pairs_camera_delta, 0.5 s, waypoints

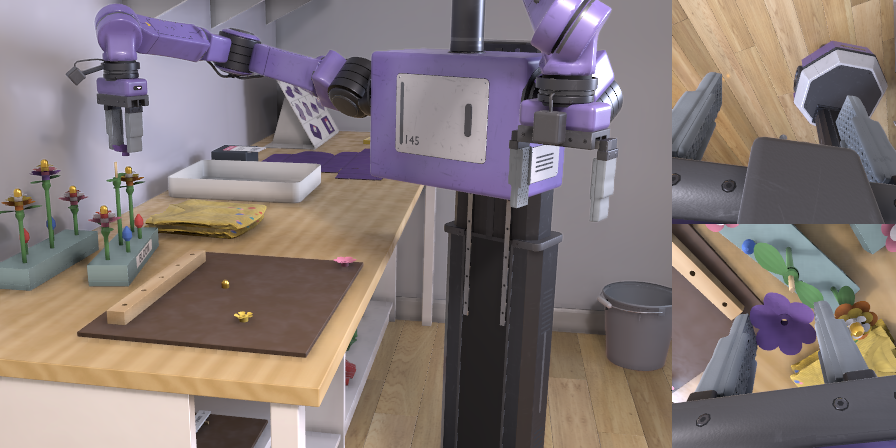R -396 -151 1537, 0 97 25, -76 -17 63, 47. L 270 -25 991, 0 97 26, -74 -17 65, 94. Base. Camera 484, 0 -97 -26

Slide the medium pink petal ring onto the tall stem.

R: position x=-16 y=+6 z=-5 rotation rx=+0.1 ry=+0.0 rz=-0.1 grip=-1 | L: position x=-1 y=+0 z=+0 | base forward=+0 left=+0 turn_left=+0.0
